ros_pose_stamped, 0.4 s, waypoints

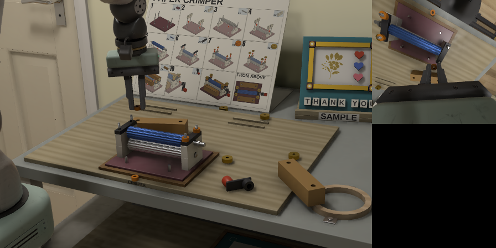R 427 -99 130, 1 0 -100, -50 86 -1, 14. Camera -659 -831 611, 81 45 -38, 47 -88 -5
pose: {position: {x: 0.4272, y: -0.0986, z: 0.1300}, orientation: {x: -0.260, y: 0.966, z: -0.002, w: 0.005}}
gripper: {position: 0.0138}

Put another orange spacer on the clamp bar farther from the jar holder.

pose: {position: {x: 0.4192, y: -0.0855, z: 0.1265}, orientation: {x: -0.260, y: 0.966, z: 0.001, w: 0.003}}
gripper: {position: 0.0113}
